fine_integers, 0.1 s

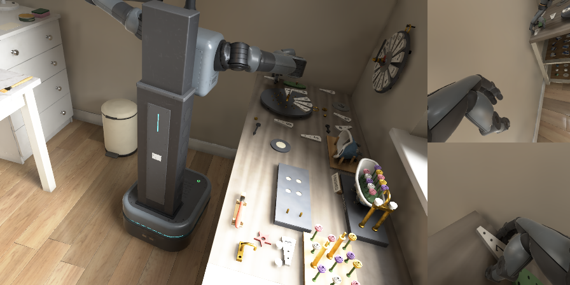R 704 -334 776, 0 -1 -100, 97 26 0, 63, tips 17 7 124, 27 85 124, 6 86 124, -13 40 67. L 526 343 952, 1 0 -100, -87 50 -1, 40, tips 17 -18 124, 26 -75 125, 6 -75 125, -13 -40 67. Base. Camera -1096 -501 1530, 77 21 -60, 36 -92 15
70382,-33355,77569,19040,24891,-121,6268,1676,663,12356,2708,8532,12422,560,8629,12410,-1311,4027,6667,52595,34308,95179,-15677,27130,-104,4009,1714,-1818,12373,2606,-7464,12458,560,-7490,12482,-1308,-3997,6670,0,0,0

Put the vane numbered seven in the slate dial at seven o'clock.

70691,-33268,77750,19087,24911,-177,5339,1676,1163,12356,2608,7932,12422,560,8129,12410,-1328,4026,6678,52644,34286,95177,-15677,27132,-96,4037,1704,-1822,12376,2569,-7472,12454,560,-7495,12478,-1336,-4074,6625,1,0,-4
